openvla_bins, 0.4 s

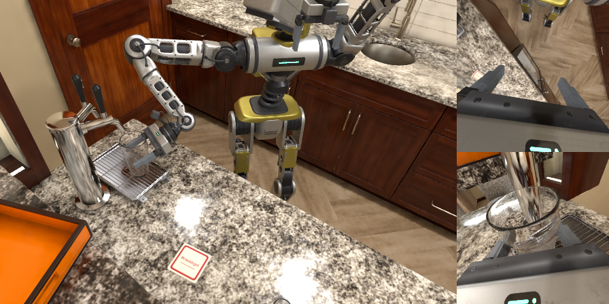R -314 12 1069, -82 54 -17, -52 -61 60, 81. L 248 -304 928, -4 72 69, 99 -9 15, 110. Camera 881, 4 -72 -69

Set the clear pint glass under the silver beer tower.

115 140 132 128 128 128 164 128 128 128 128 128 128 255
